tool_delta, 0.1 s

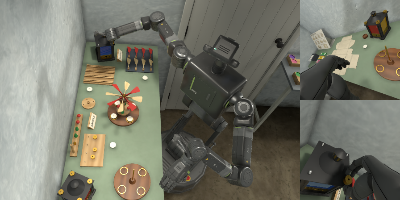R -135 1343 1435, 1 99 12, 6 -12 99, 26, tips 14 26 124, 24 66 125, 6 68 125, -10 43 56, -22 42 51. L 223 1234 433, 0 100 0, 74 0 67, 96, tips 15 12 123, 21 -106 124, 4 -106 125, -13 -107 122, -28 -104 102. Base. Camera 1521, 8 81 57, 99 -10 0

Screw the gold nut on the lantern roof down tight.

R499501500500506447501t500501500i500500500m500500500r500498506l500498505 L500500500500500500500 B500500500
